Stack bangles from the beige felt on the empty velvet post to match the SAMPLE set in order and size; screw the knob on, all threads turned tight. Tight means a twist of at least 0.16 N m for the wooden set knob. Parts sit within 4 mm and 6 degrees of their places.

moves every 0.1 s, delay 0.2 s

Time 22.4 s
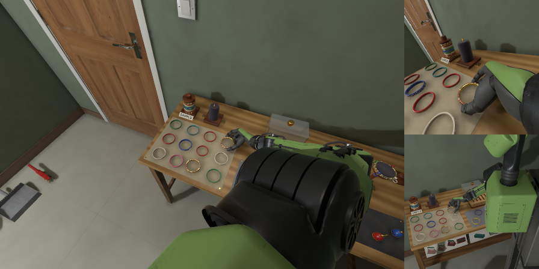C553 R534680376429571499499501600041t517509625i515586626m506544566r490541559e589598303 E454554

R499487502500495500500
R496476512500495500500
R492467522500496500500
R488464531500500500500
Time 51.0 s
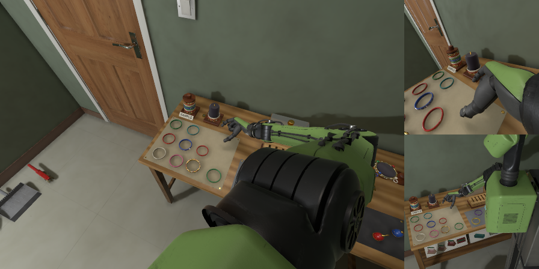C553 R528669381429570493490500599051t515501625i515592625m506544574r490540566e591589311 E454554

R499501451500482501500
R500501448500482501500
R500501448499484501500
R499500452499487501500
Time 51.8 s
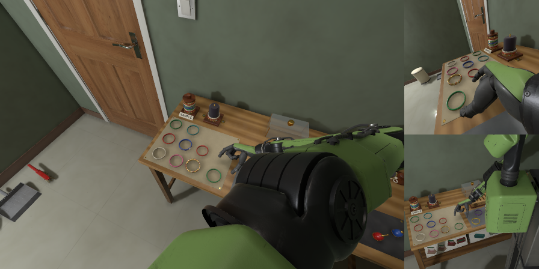C553 R528670341438568461446500584051t515501625i515592625m506544574r490540566e598582306 E454554

hold
R500499500500500500500
R499500500
R494501498500502499500
R487503496501504498500
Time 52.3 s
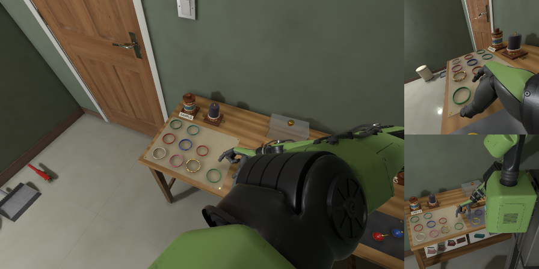C553 R528670337439568459444500583051t515501625i515592625m506544574r490540566e598581305 E454554

R479506493502508497500
R475509490503511497500
R478514491502514497500
R485518493501516497500
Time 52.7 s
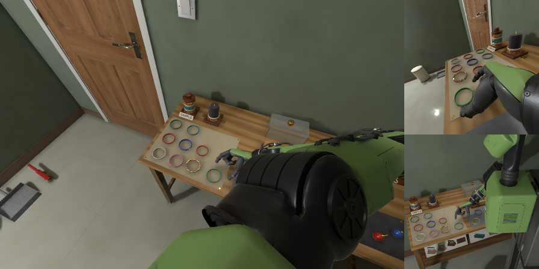C554 R522671336438570463449500586051t515501625i515592625m506544574r490540566e598583302 E454554

R492518496500513498500
R497515498500508499500
R500508500500504500500
R500503500
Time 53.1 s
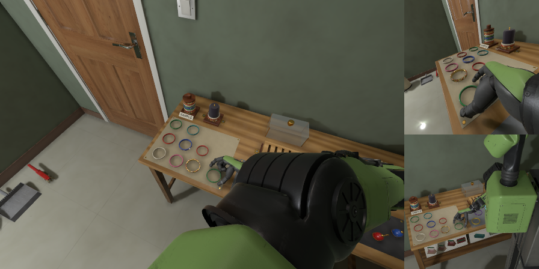C553 R515678333435572478468500595051t515501625i515592625m506544574r490540566e597595289 E454554

hold
hold
Rt499503500i500495501
Rt499511500i500487500
hold
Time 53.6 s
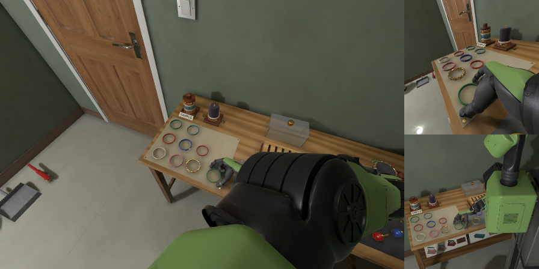C553 R515680333434572480471500596052t516501625i515592625m506544574r490540566e596597286 E454554

R500501500t499511500
Rt499503500i500498500r500500499
Rm500500497r500500497
R500500500
R500495501500497500500t498505500i499497500m500500497r500500497
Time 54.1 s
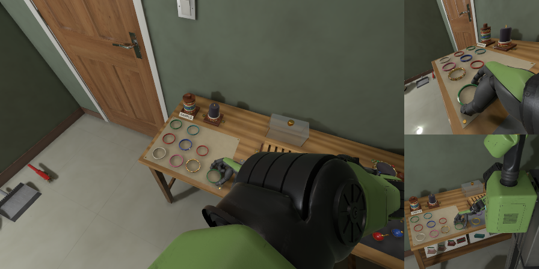C553 R515680334434572480471500596041t517507625i516584625m506544574r490540566e596598286 E454554

R500488503500494500500m500500497r500501498
R500481511500491500500
R500476522500490500500
R501478535500493500500t501504500i501496500r500500499
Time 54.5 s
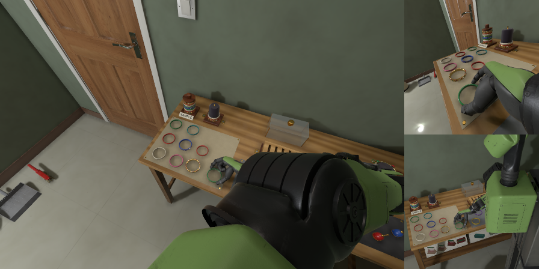C553 R515678334435573478467500595041t515508625i515584625m506544570r490540562e597595289 E454554

R502482545500499500500
R502483550500503501500
R501483550500506501500
R502483550500509500500
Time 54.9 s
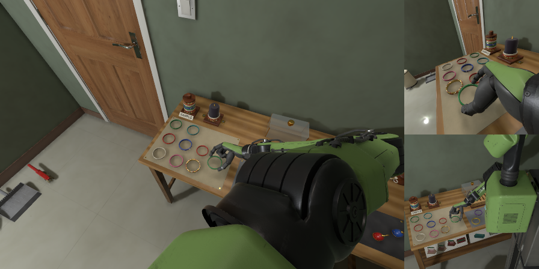C554 R516669347437573471458500591041t515508625i515584625m507544569r490541561e596585306 E454554

R502484549500511500500
R502484549500514501500
R502485547501516501500
R501486543501517500500
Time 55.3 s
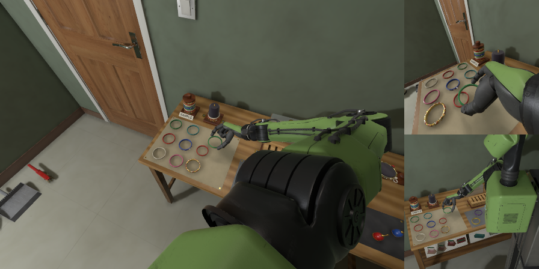C553 R517662369434572478469501595041t515508625i515584625m507544569r490541561e592580316 E454554

R501488537500518500500
R501490531500518500500
R500492525500518500500
R499494519500518500500
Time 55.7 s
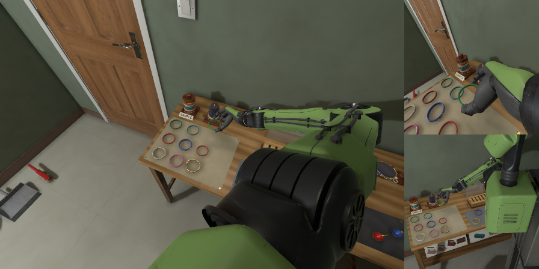C553 R517655388430571495493501600041t515508625i515584625m507544569r490541561e589580320 E454554

R499496515501518500500
R500497511500518500500
R500497509500518500500
R499498507501518500500
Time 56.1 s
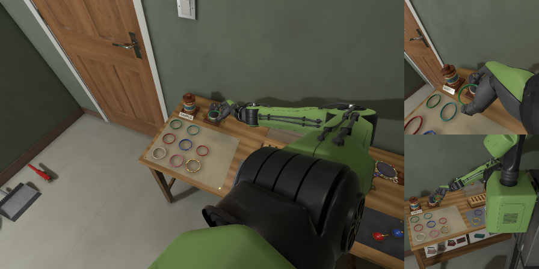C553 R518652399432571516523500597041t515508625i515584625m507544569r490541561e588583320 E454554

R499499507501518500500
R499499509500518500500t502504500i500496500
R499498513500518500500
R499498520500517500500
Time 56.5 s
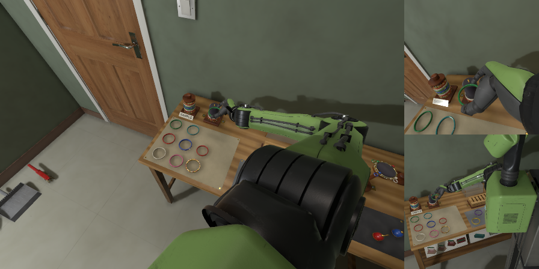C553 R518652402437571531545500589041t515508625i515584625m507544569r490541561e586589318 E454554

R499498526500516500500
R499499526500512500500
R499499521500507499500
R501498512500503499500
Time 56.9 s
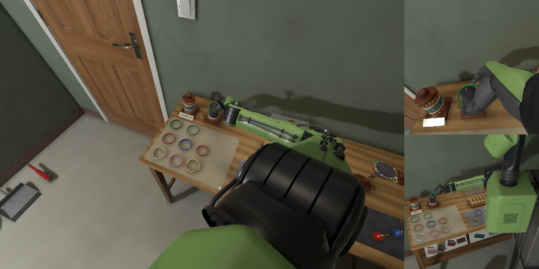C553 R518651411447571546566500575041t517508625i515584625m507544569r490541561e576601317 E454554

R501498505t499504500
hold
R500499500
hold
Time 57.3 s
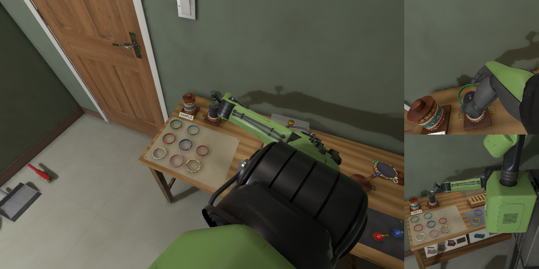C553 R518651417451572549571500571041t517508625i515584625m507544569r490541561e570605319 E454554

hold
R500505500500498500500
R500512500500495500500
R500518500500494500500
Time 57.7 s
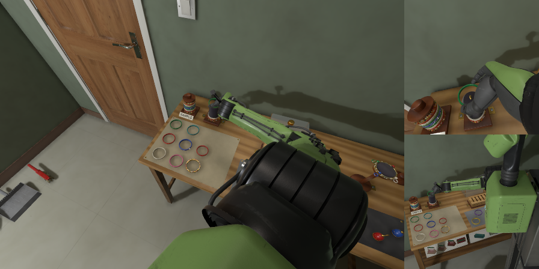C553 R518652417450571549570500572041t516508625i515584625m507544569r490541561e570605319 E454554

R500521501500493500500
R500526501500493500500
R501529500500493500500
R501526500500494500500
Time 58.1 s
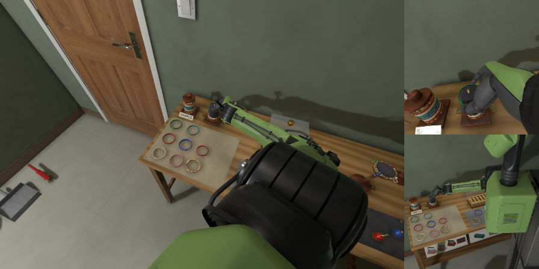C553 R518661417445572544562500578041t516508625i515584625m507544569r490541561e568609317 E454554

R500521500500496500500
R500511500
R500503500
R500500500
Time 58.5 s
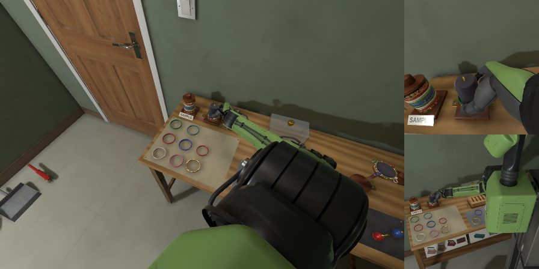C554 R518670417443571540557500582041t516508625i515584625m507544569r490541561e564612315 E454554

hold
Rt500503500i500497500
Rt500501500i500499500
Rt500499500i500501500
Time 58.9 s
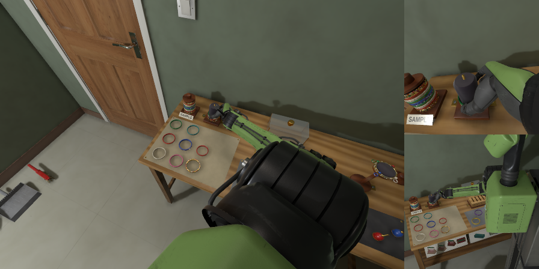C553 R518670417443572540557500582041t516508625i515584625m507544569r490541561e564612316 E454554

Rt500498500i500502500
Rt500496500i500503500
Rt500496500i500504500
Ri500505500m500500502r500500502
Rt499498500m500500504r500500503
Rm500500504r500499504
Rm500500503
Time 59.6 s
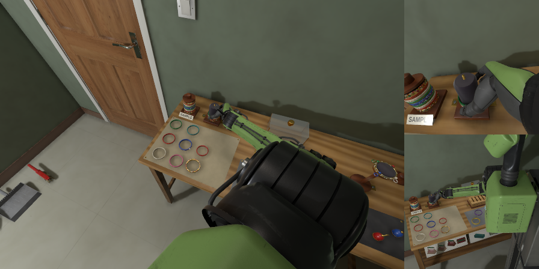C553 R518670417443572540558500582048t516503625i515590625m506544570r490541562e564612316 E454554

Rm500500502
Rm500500502
hold
R501499499t500499500i500501500m499500502
R505497496500499500500
R512494491500498500500r500500501
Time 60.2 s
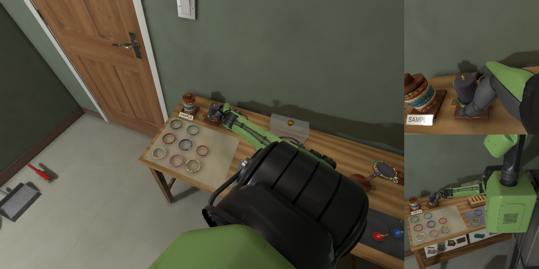C553 R518670417443571540557500582050t515502625i515591625m506543574r490540565e564612316 E454554

R522490483501495500500
R525488478500491501500m501500500
R516491477500486501500
R503495477500483501500
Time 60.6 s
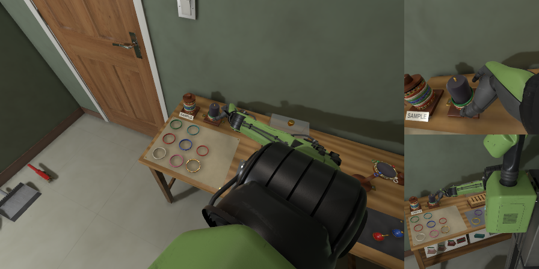C553 R525667412441571538553499585051t515502625i515592625m506543575r490540566e573607314 E454554

R488499474500483501500
R476502469500484502500
R468505465500486502500
R465506463501488502500
